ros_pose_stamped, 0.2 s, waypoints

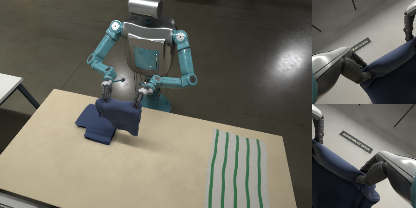R 642 -83 1140, 83 28 -49, 50 3 87, 7, tips 17 27 126, 21 48 125, 5 48 126. L 640 91 1140, 84 -24 -48, -49 1 -87, 7, tips 16 -26 124, 21 -48 125, 2 -47 125. Base. Camera 1192 360 1951, -58 -15 -80, -26 97 1
right_pose: {position: {x: 0.6425, y: -0.0826, z: 1.1396}, orientation: {x: 0.548, y: 0.665, z: 0.429, w: 0.270}}
right_gripper: {position: 0.0065}
right_thumb: {thumb_x: 0.0173, thumb_y: 0.0265, thumb_z: 0.1256}
right_index: {index_x: 0.0214, index_y: 0.0483, index_z: 0.1250}
right_middle: {middle_x: 0.0048, middle_y: 0.0478, middle_z: 0.1256}
left_pose: {position: {x: 0.6395, y: 0.0910, z: 1.1404}, orientation: {x: -0.560, y: 0.654, z: -0.425, w: 0.280}}
left_gripper: {position: 0.0068}
left_thumb: {thumb_x: 0.0161, thumb_y: -0.0257, thumb_z: 0.1244}
left_index: {index_x: 0.0213, index_y: -0.0483, index_z: 0.1250}
left_middle: {middle_x: 0.0023, middle_y: -0.0468, middle_z: 0.1253}
base: {forward: 0.0000, left: 0.0000, turn_left: 0.000}

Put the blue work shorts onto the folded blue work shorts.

right_pose: {position: {x: 0.6421, y: -0.0839, z: 1.1400}, orientation: {x: 0.548, y: 0.665, z: 0.429, w: 0.271}}
right_gripper: {position: 0.0000}
right_thumb: {thumb_x: 0.0195, thumb_y: 0.0664, thumb_z: 0.1094}
right_index: {index_x: 0.0182, index_y: 0.0269, index_z: 0.1138}
right_middle: {middle_x: 0.0049, middle_y: 0.0366, middle_z: 0.1186}
left_pose: {position: {x: 0.6390, y: 0.0910, z: 1.1411}, orientation: {x: -0.559, y: 0.654, z: -0.425, w: 0.281}}
left_gripper: {position: 0.0000}
left_thumb: {thumb_x: 0.0191, thumb_y: -0.0620, thumb_z: 0.1104}
left_index: {index_x: 0.0179, index_y: -0.0260, index_z: 0.1131}
left_middle: {middle_x: 0.0057, middle_y: -0.0361, middle_z: 0.1189}
base: {forward: 0.0256, left: -0.0542, turn_left: 0.001}
